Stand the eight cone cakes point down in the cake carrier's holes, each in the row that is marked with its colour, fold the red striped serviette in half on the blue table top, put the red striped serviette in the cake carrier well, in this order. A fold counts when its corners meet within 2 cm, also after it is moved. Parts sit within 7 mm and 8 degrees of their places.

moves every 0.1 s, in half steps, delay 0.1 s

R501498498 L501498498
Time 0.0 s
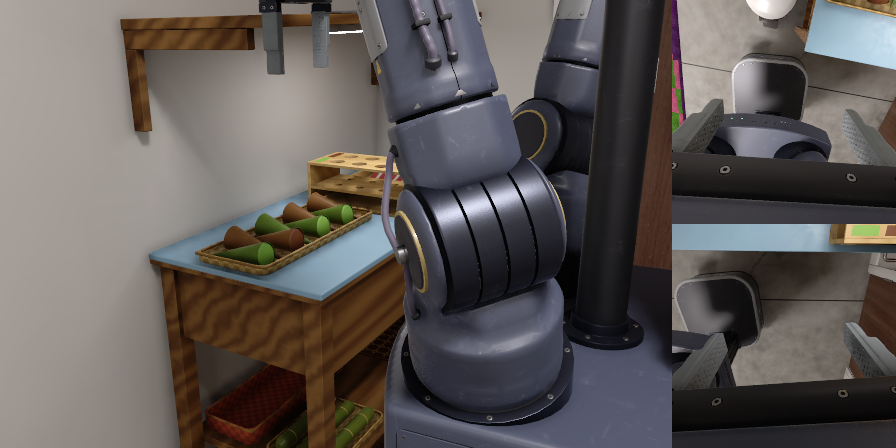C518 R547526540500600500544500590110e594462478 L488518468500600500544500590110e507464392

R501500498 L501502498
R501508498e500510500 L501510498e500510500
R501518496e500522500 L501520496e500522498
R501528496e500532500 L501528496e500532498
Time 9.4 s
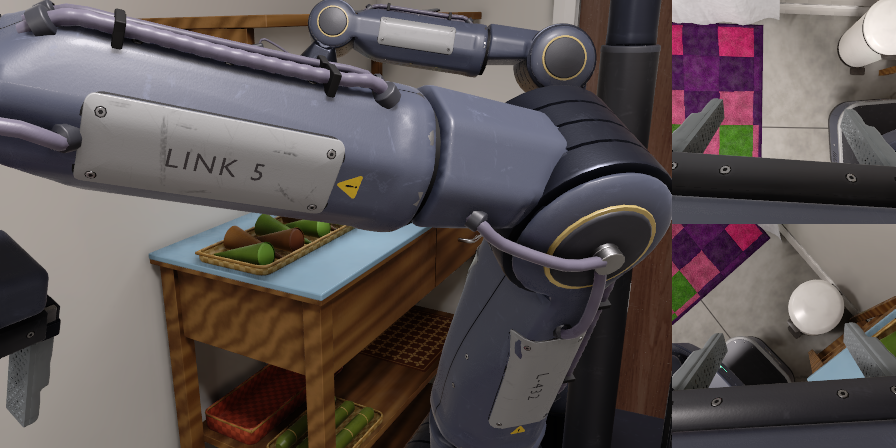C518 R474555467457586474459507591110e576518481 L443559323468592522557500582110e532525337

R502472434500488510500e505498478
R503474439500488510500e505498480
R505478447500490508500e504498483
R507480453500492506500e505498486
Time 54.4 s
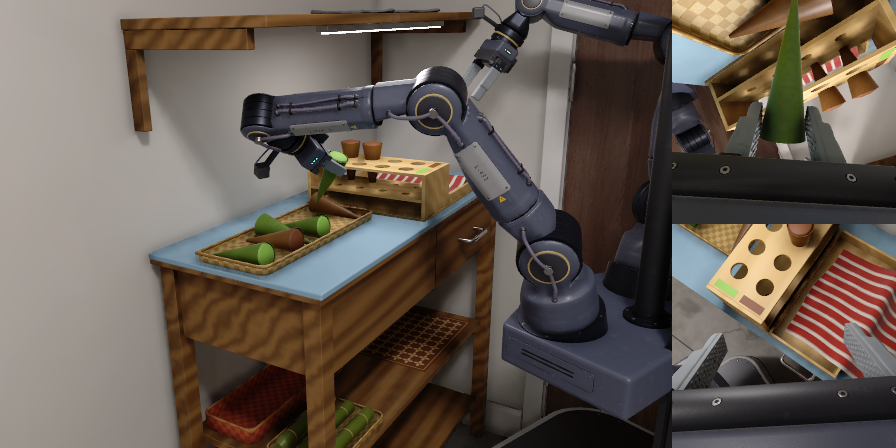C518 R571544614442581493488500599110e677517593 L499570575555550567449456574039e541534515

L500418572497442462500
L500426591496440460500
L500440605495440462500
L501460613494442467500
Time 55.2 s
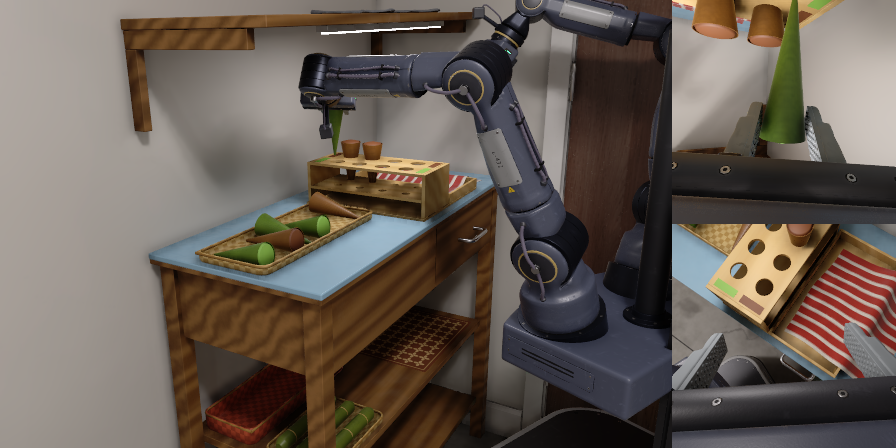C518 R571544614442581493488500599110e677517593 L498550612510540591401498512039e556524514

hold
hold
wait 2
L502500500
hold
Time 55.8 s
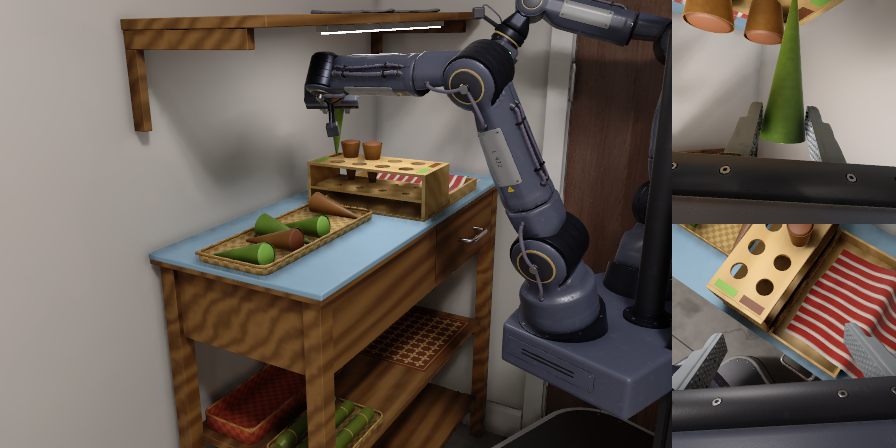C518 R571544614442581493488500599110e677517593 L499550614508540591400500508039e557524514

L504500499
hold
hold
L502498500
L502504500498500500500
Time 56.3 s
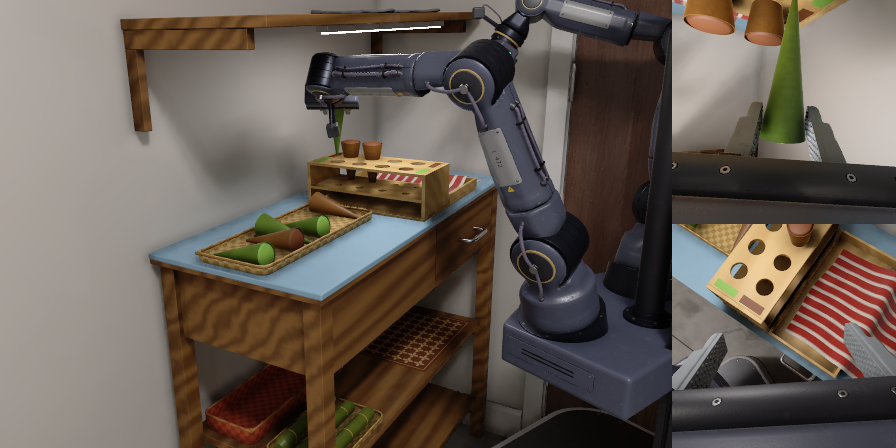C518 R571544614442581493488500599110e677517593 L499551614508540591400500508039e557524514

L501514498
L501532498500498498500
L501550496500498498500
L503562495
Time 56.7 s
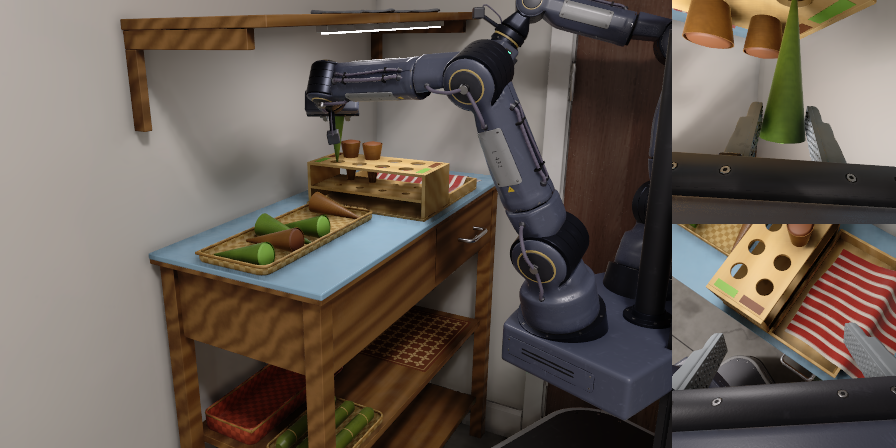C518 R571544614442581493488500599110e677517593 L499556614507541591400501508039e557524514

L503566497
L502562500498500499500
L502554500
L502538500500500500514
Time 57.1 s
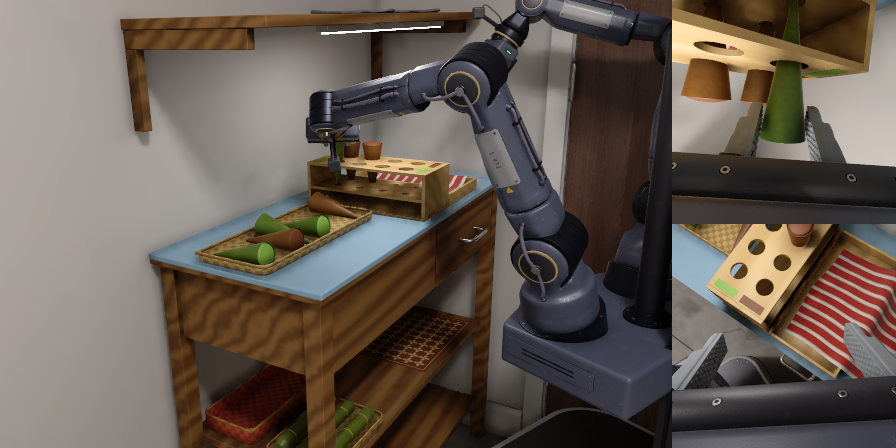C518 R571544614442581493488500599110e677517593 L499570614508542591400502508039e555525515

L501526498
L502510500
L504502499
hold
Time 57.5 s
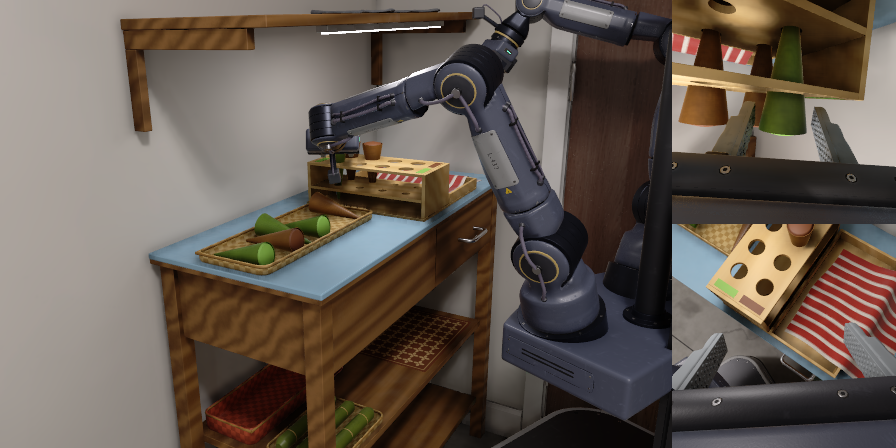C518 R571544614442581493488500599110e677517593 L499575614507542591400501508052e554526515

hold
hold
hold
hold
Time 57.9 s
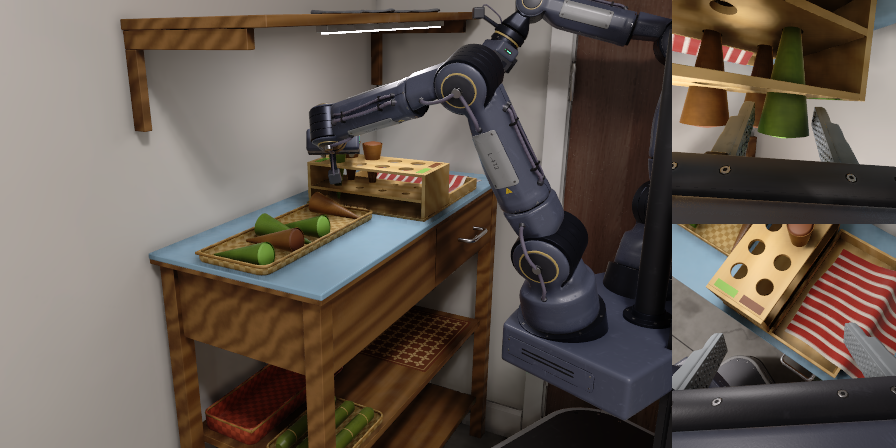C518 R571544614442581493488500599110e677517593 L499575614508542591400502508053e554526515

hold
L500490492
L500480482
L499462461498498500500
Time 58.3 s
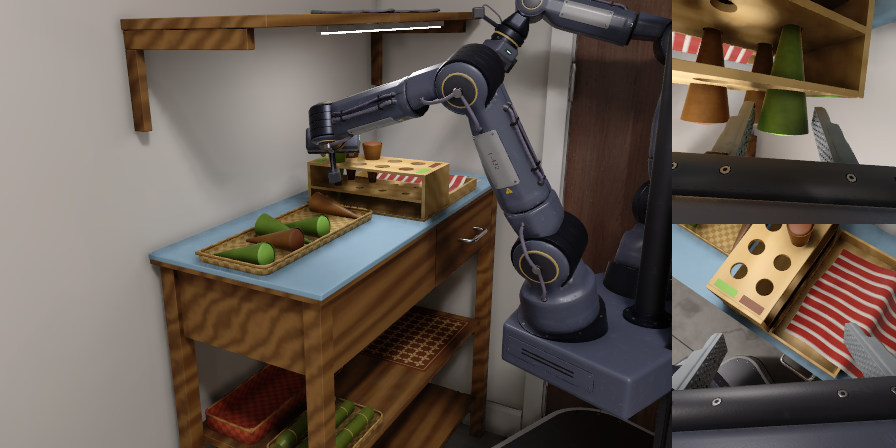C518 R571544614442581493488500599110e677517593 L498574613507542591400501508053e554526515

L495448437496494499500
L488450410488480495500
L480464387479466489500
L473486369469456485500
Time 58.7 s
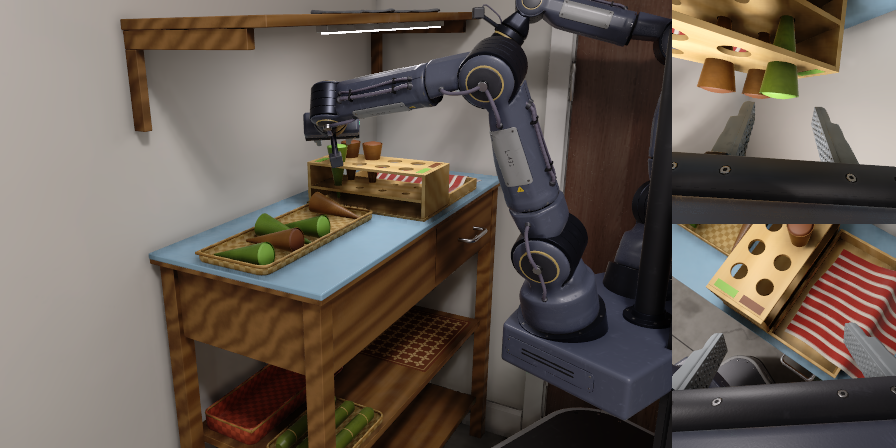C518 R571544614442581493488500599110e677517593 L496564597499547588400504497053e562523509

L471508359465450482500
L470522355462448481500
L467532354462448481500
L467544354460448481500
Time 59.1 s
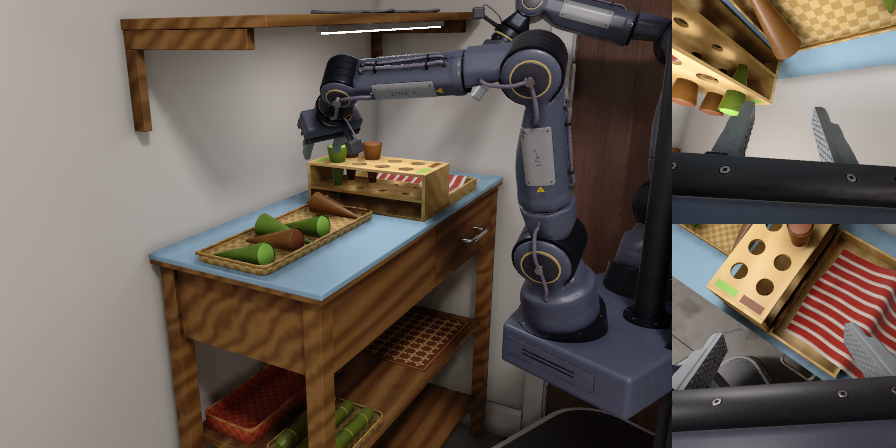C518 R571544614442581493488500599110e677517593 L490567567478569569409512459053e575520499

L468554357458448480500
L467564370457448478500
L467570387460450479500
L475564418467460484500
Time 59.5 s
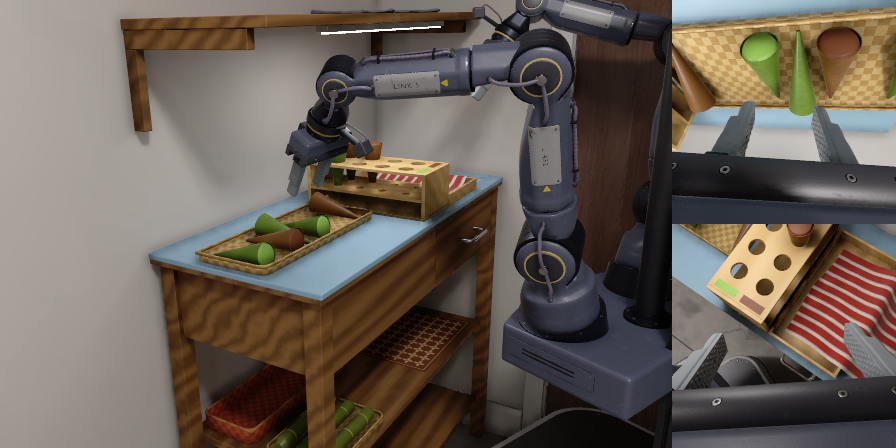C518 R571544614442581493488500599110e677517593 L483579538470589535434507426053e577520499

L483548451476474487500
L493524479488488495500
L499508494496496499500
hold
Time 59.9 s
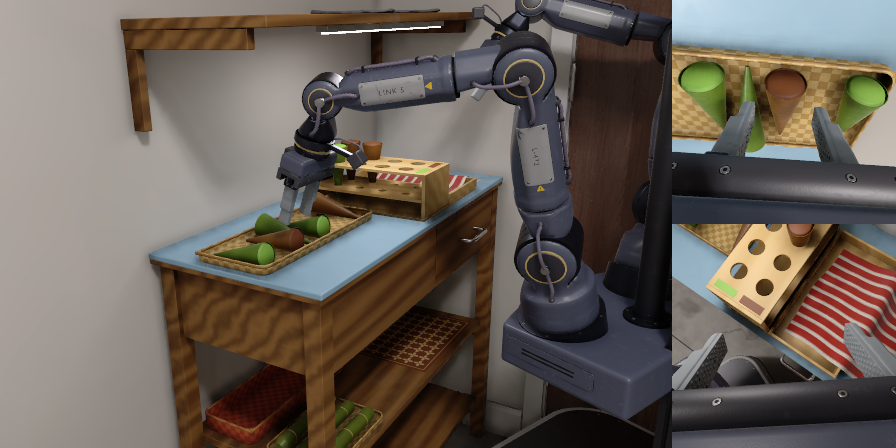C518 R571544614442581493488500599110e677517593 L479587528473595517447500415053e571521502

hold
hold
hold
L500508500
L498520500
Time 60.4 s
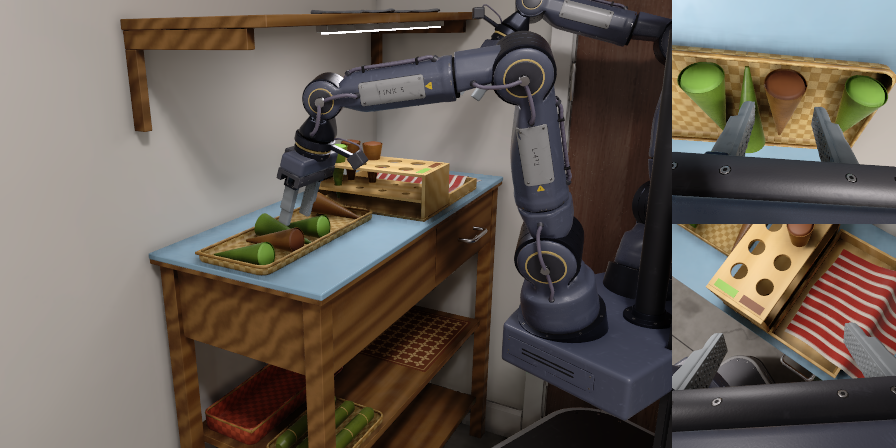C518 R571544614442581493488500599110e677517593 L479588529472595517447500415053e571521502

L495534503
L493540506
L491540506
L491532504500500500497
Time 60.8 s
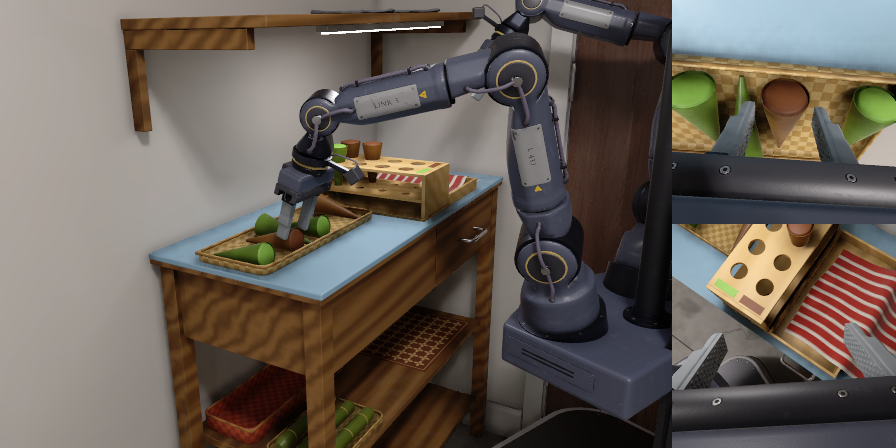C518 R571544614442581493488500599110e677517593 L477595530473595517447500415053e568521503

L495522503500500500496
L499512502
L500506502
hold
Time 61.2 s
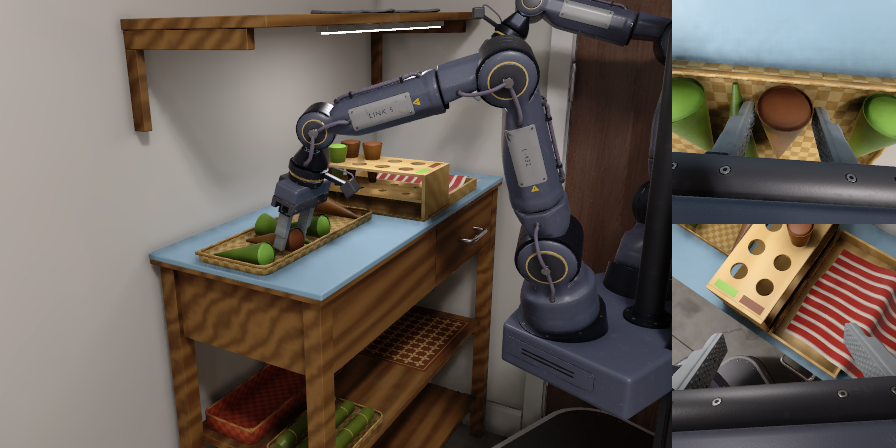C518 R571544614442581493488500599110e677517593 L476600530473595517447500415049e565522504

L502498500500500500497
hold
L502498500500500500497
hold
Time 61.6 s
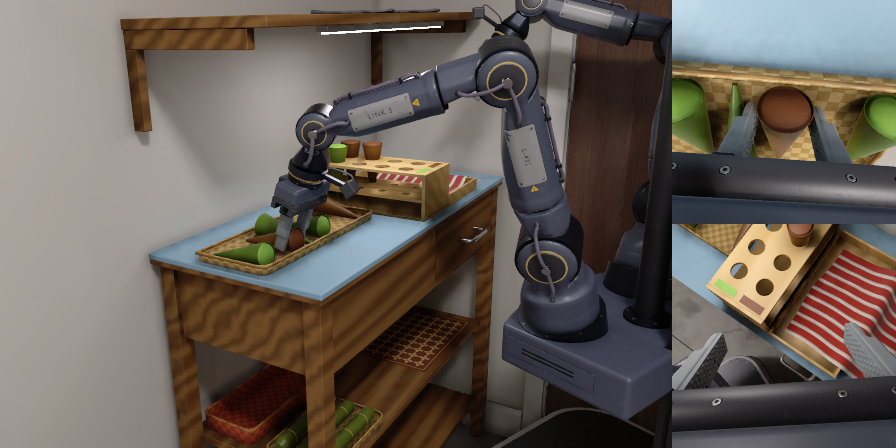C518 R571544614442581493488500599110e677517593 L476600530473595516447500415045e565522505

hold
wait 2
L502498500500500500497
L502498500500500500496
L502498500500500500509
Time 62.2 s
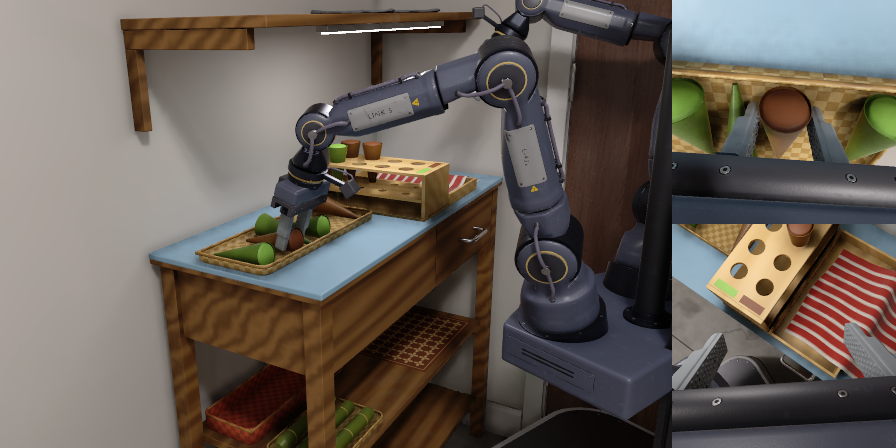C518 R571544614442581493488500599110e677517593 L476600530473595516447500415042e565522505

L502498500500500500497
L502498500500500502496
hold
L502498500500500500509
L502498500500500500497
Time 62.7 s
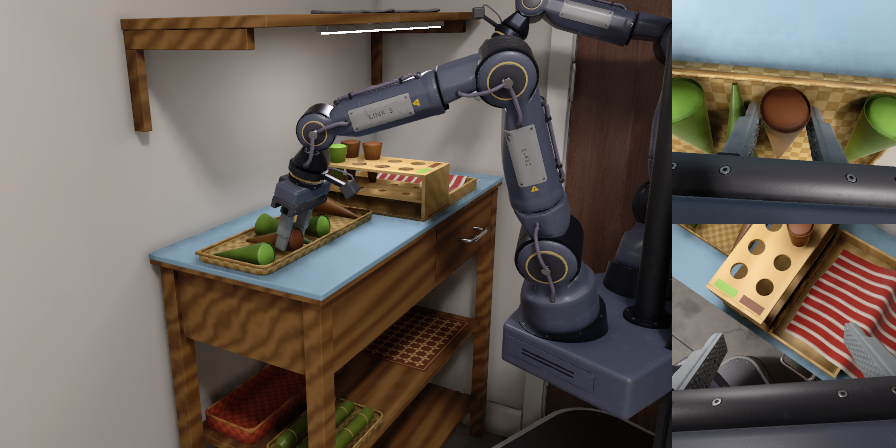C518 R571544614442581493488500599110e677517593 L476600530473595517447500415040e565522504

hold
hold
hold
hold
L502498500500500500496
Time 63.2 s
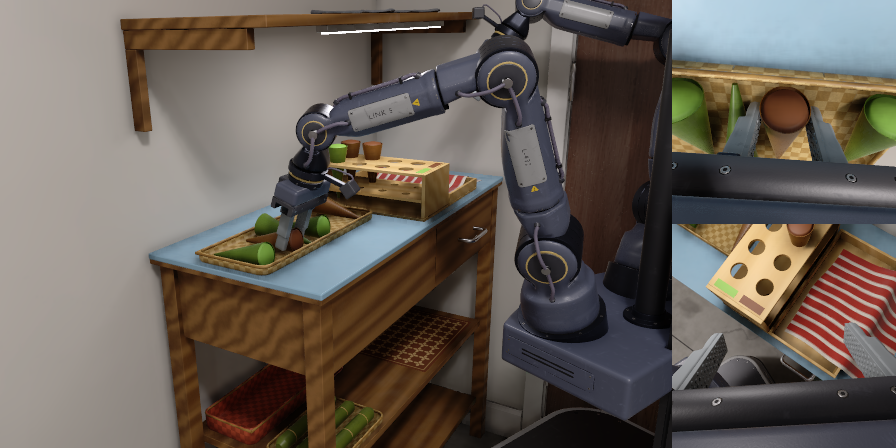C518 R571544614442581493488500599110e677517593 L476600530473595517447500415040e565522505

L502498500500500500509
L502496500500500498497
L502490500494500493496
L500482500484502487509
L500472500473504482500
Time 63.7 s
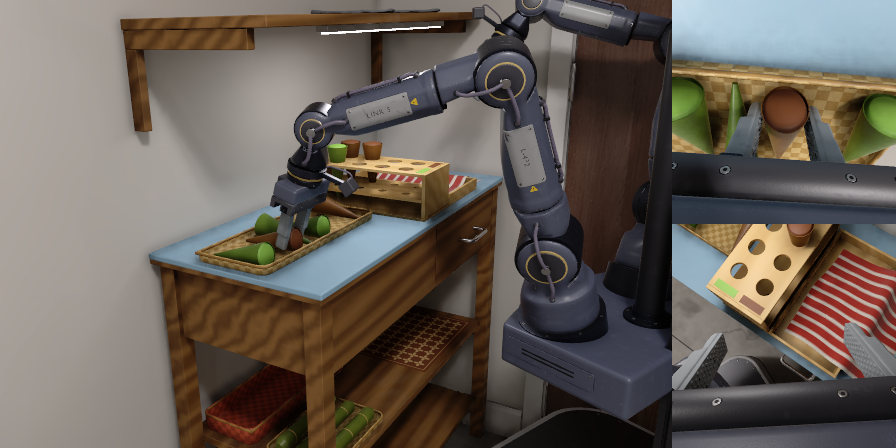C518 R571544614442581493488500599110e677517593 L476600530474595516447500415038e564522505

L500464500462508479509
L498462500456512480500
L498464500453516485500
L498468499452520489500
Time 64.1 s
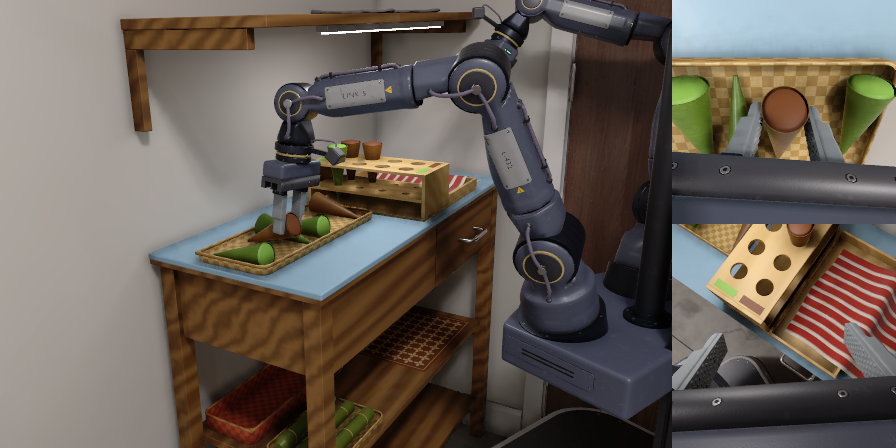C518 R571544614442581493488500599110e677517593 L475593530489599491442486420038e555525511

L500470498451524494500
L500474498453528495500
L498476499456530497500
L498478499456532499500e492504518
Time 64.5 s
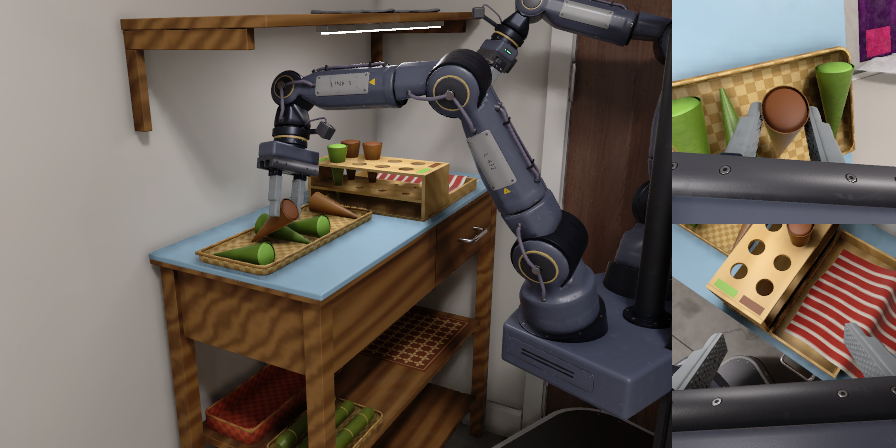C518 R571544614442581493488500599110e677517593 L474587530490590458428465440038e550528520

L500478498458534498500
L500478498461536500500
L500474502463538499500
L503460505467540498500
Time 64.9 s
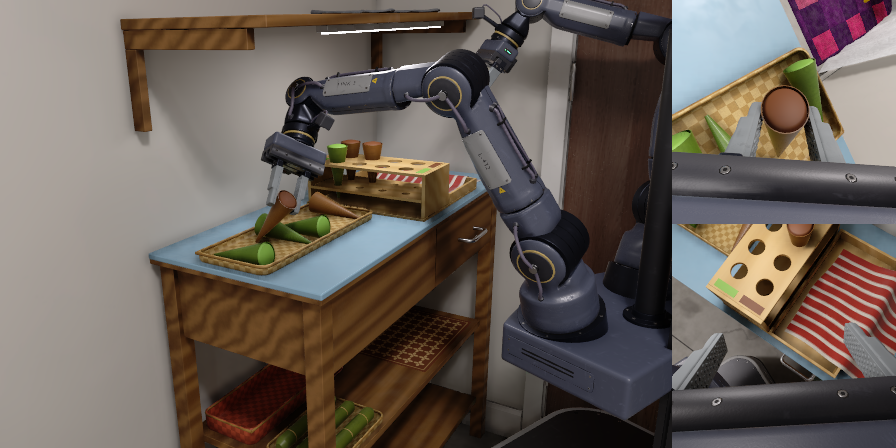C518 R571544614442581493488500599110e677517593 L473583530478574436416452473038e550528523

L509448510470542497500
L517436520471550493500
L526436529473558490500
L533438539473564490500
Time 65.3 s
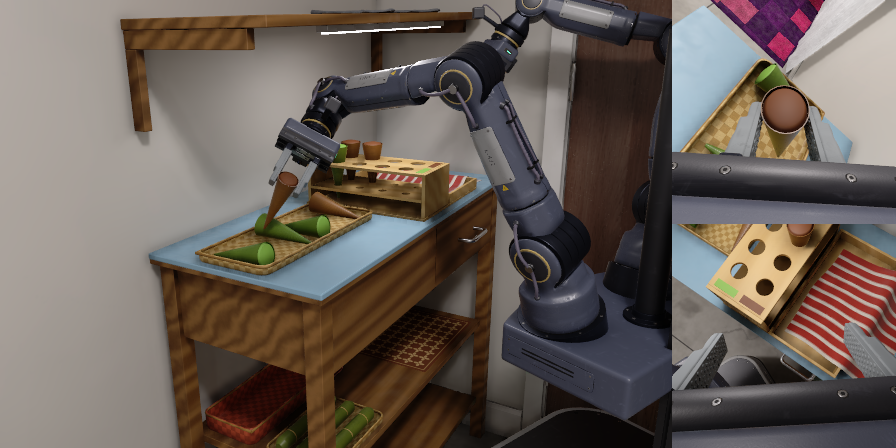C518 R571544614442581493488500599110e677517593 L475573533457559431413453514038e556524520

L537444548475566490500
L541452558477568491500
L545458563479568491500
L550462570482570492500
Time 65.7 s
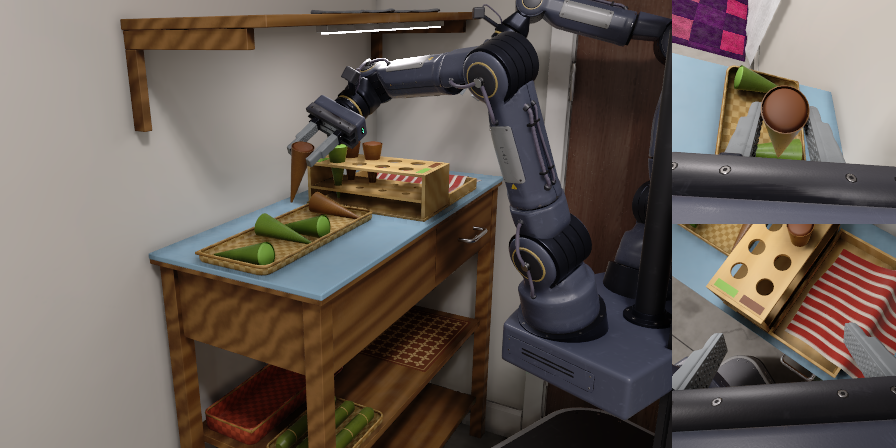C518 R571544614442581493488500599110e677517593 L482561543431551449429467562038e566521508

L554466577482572494500
L555472581484570494500
L559474588486572495500
L564480589487572497500
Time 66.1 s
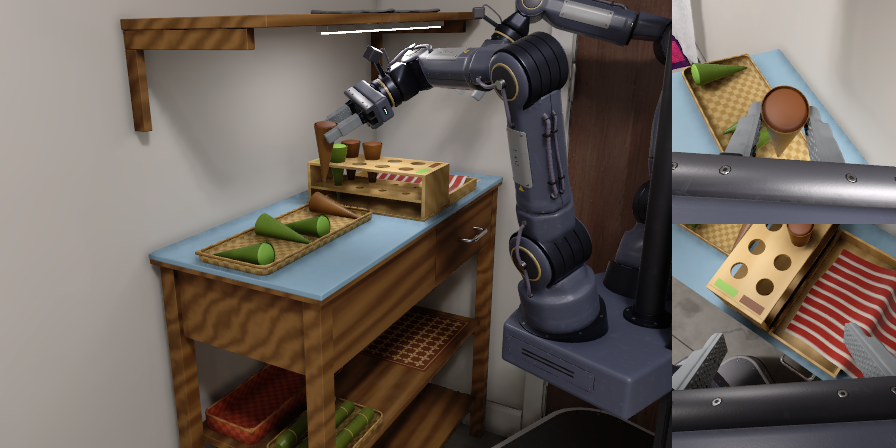C518 R571544614442581493488500599110e677517593 L493554560415550484470481594038e573521497

L566484593487574497500
L570486598489574499500
L570490600490574500500
L573494601490574502500
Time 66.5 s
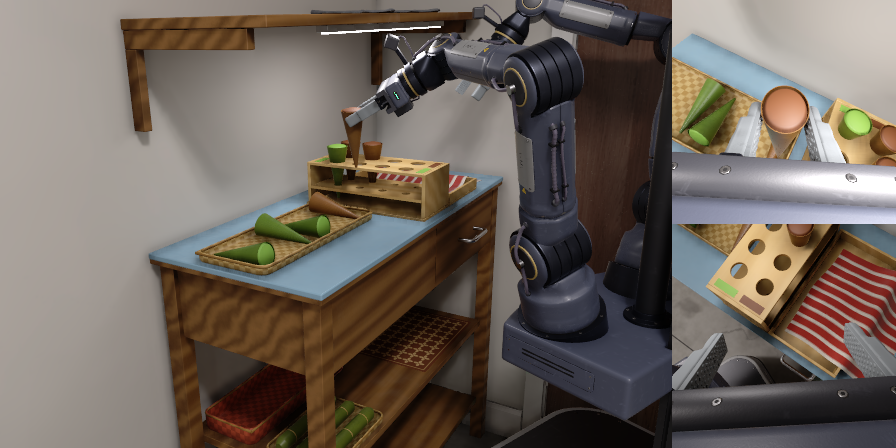C518 R571544614442581493488500599110e677517593 L507550580419552525523490597038e576523490

L575498601493574504500
L574502597495570505500
L567504588495564505500
L549504564497546505500
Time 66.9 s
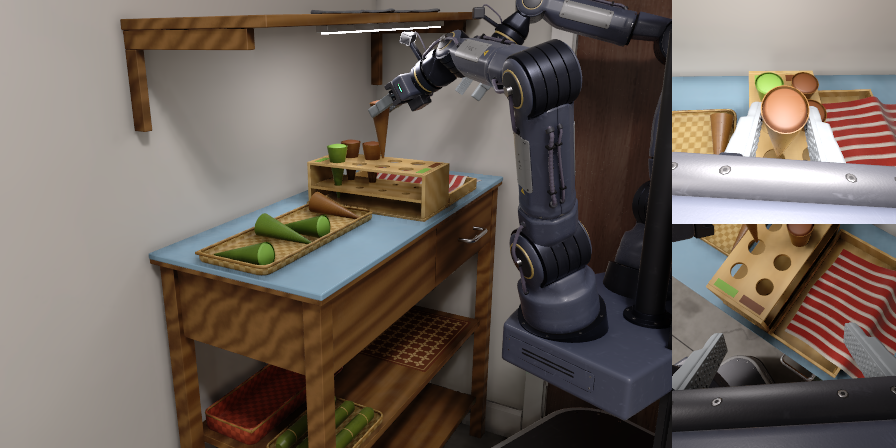C518 R571544614442581493488500599110e677517593 L521550599437553557565496576038e574524489

L531502540499528502500
L515502517498514500500
L505500503500504500500
hold
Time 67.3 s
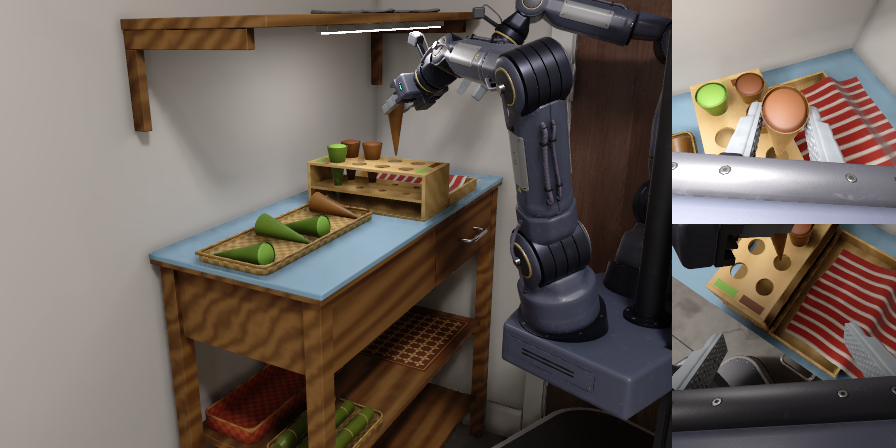C518 R571544614442581493488500599110e677517593 L530551611456553572585500552038e573523492

hold
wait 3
L500500498
hold
hold
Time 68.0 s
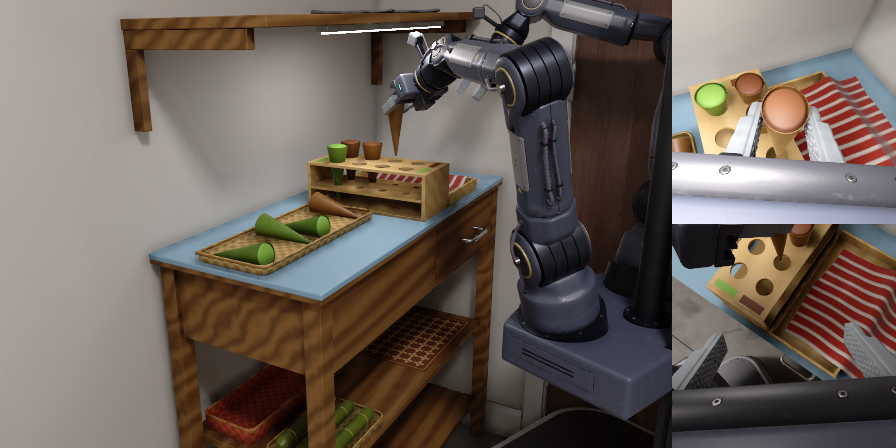C518 R571544614442581493488500599110e677517593 L530551611456553573585500552038e573523492

hold
L502508500
L504522499502500501500
L503542497
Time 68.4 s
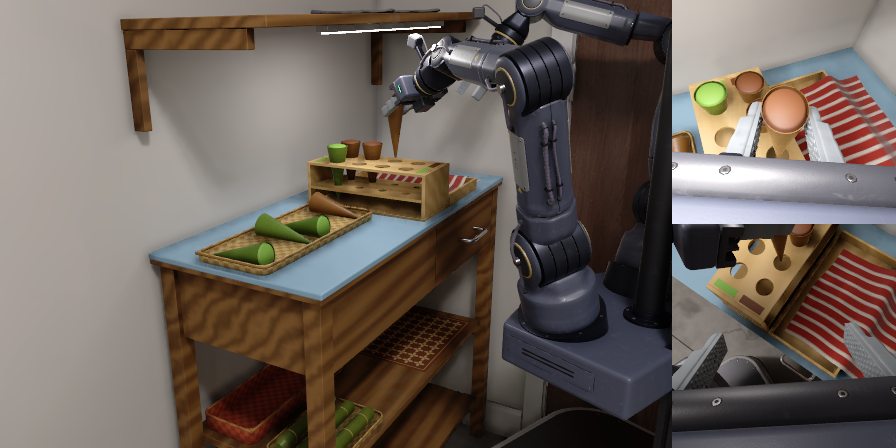C518 R571544614442581493488500599110e677517593 L530553611456553573585500552038e573523492

L503556497503502503500
L503566497
L503568497502500500500
L502560500
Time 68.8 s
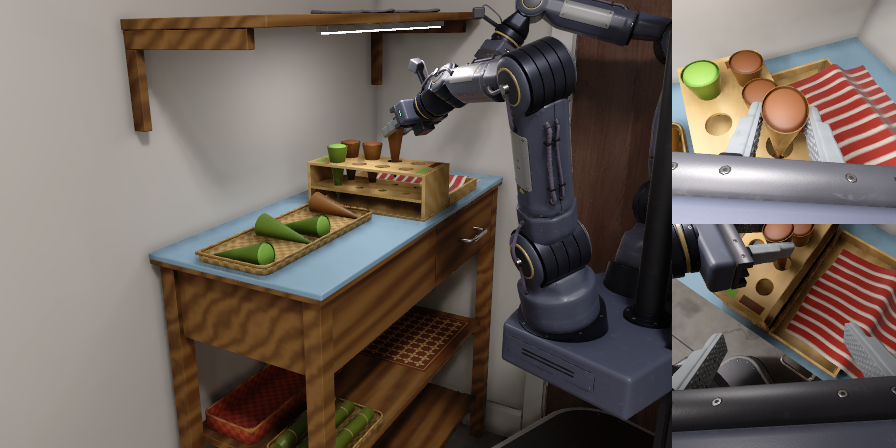C518 R571544614442581493488500599110e677517593 L530565611455551574586500552038e573523492

L502548500500500500515
L502532500
L502518500
L501506498
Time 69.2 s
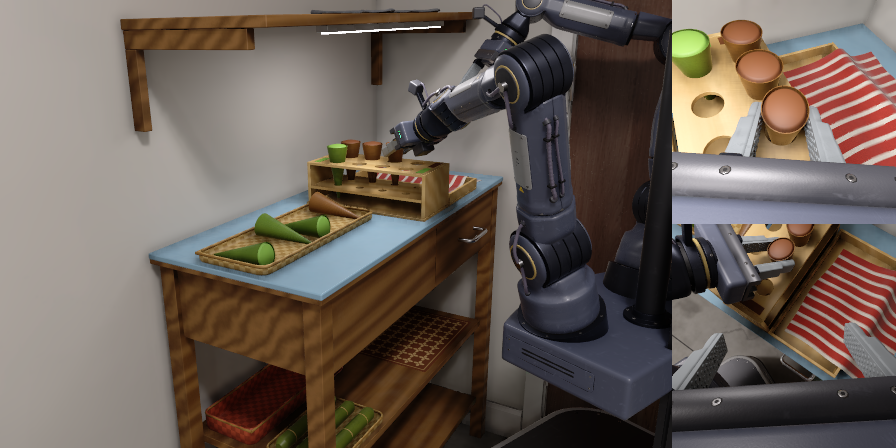C518 R571544614442581493488500599110e677517593 L530574611455550574586500552038e573522495

hold
hold
L502498500
hold
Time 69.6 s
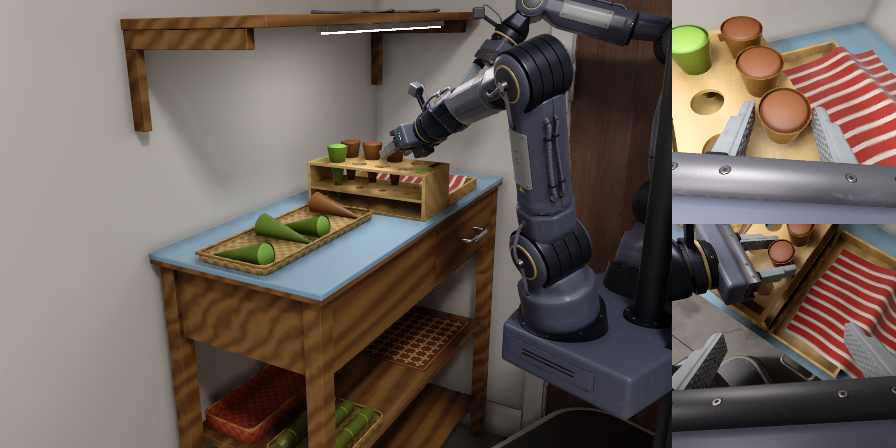C518 R571544614442581493488500599110e677517593 L530575611455551574586500552053e573522495

hold
hold
L506492492
L511482485
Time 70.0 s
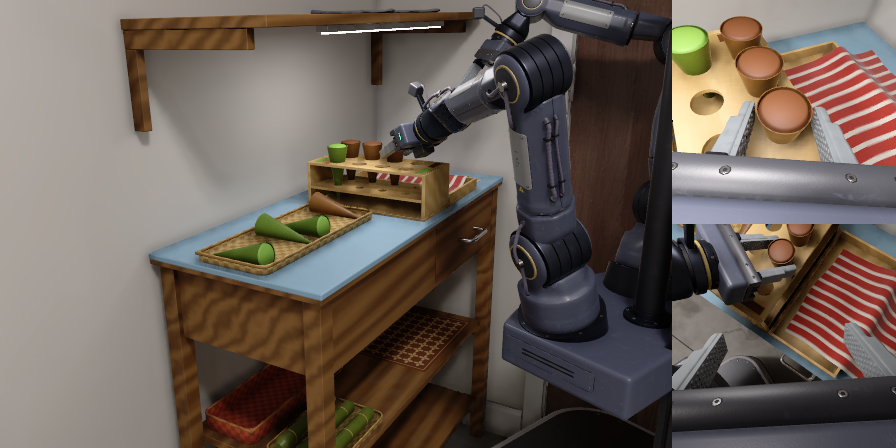C518 R571544614442581493488500599110e677517593 L530575611455551574586500552053e573522495

L517464469500498500500
L516452457498494499500
L493458448488484495500
L464478445478474487500
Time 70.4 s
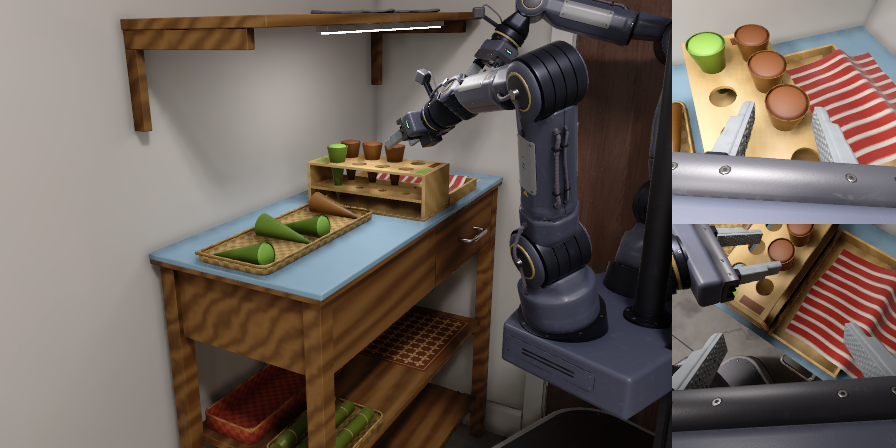C518 R571544614442581493488500599110e677517593 L533567604453552572584500555053e576524487

L426504451471470474500
L397526458468470465500
L384540465469476458500
L381548468470482454500
